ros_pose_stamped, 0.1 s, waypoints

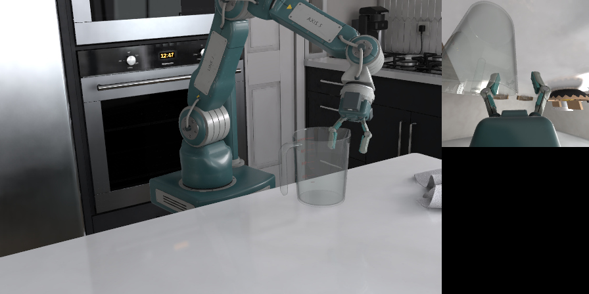R 529 -18 121, 15 -46 -87, 92 38 -4, 52. Base. Camera 1189 -873 435, -75 60 -28, 63 77 -5
pose: {position: {x: 0.5287, y: -0.0180, z: 0.1211}, orientation: {x: 0.533, y: 0.808, z: -0.157, w: 0.197}}
gripper: {position: 0.0524}
base: {forward: 0.0000, left: 0.0000, turn_left: 0.000}

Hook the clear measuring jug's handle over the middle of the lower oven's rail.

pose: {position: {x: 0.5285, y: -0.0176, z: 0.1216}, orientation: {x: 0.533, y: 0.808, z: -0.157, w: 0.197}}
gripper: {position: 0.0123}
